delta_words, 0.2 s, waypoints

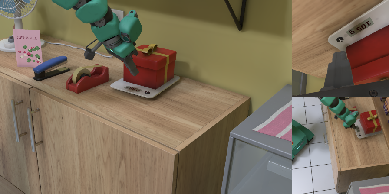R -24 392 1025, 44 85 29, -55 -1 84, 0. Camera 1296, 1 42 91, 100 -3 0

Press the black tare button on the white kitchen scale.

R right 2 down 4 away 1 tipright 1
